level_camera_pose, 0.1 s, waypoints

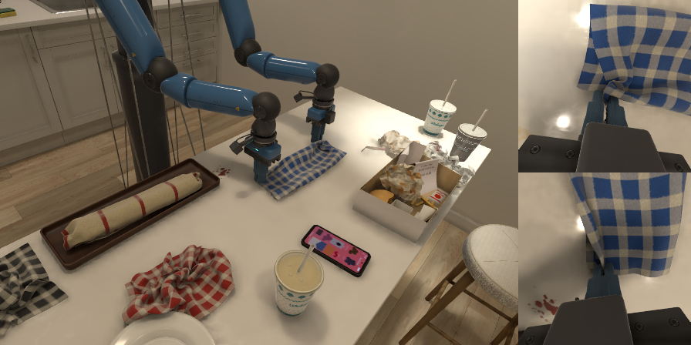R 59 619 750, 3 100 -3, 73 -4 -69, 3. L 257 619 978, 5 100 -5, -68 -1 -74, 9. Base. Camera 1560, 6 63 78, 100 -9 0
R515655438503600497573496431003 L564655495505600495432499426009 B500500500

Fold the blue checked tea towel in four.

R515655438503600497573496431026 L564655494506600494432499426030 B500499500
